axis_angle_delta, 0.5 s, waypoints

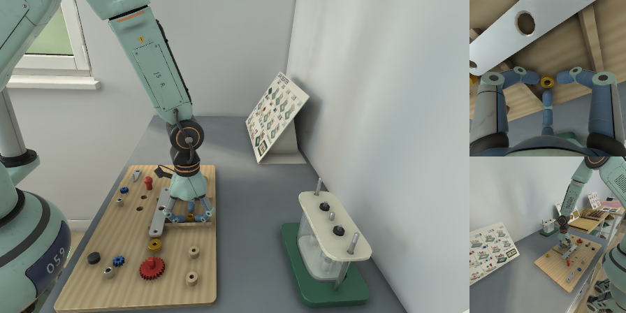R 386 98 15, 1 1 -100, 87 50 1, 32, tips 0 -24 132, 21 12 133, -20 12 133. Base. Camera 442 -410 492, 9 86 -49, 100 -8 4

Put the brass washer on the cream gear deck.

position: -0.1 0.0 0.0; rotation: -0.17 0.35 0.92 0.5; gripper: 1.8; thumb: 0.0 0.7 0.0; index: -0.6 -0.4 0.0; middle: 0.8 -0.5 0.0
base: 0.0 0.0 0.0
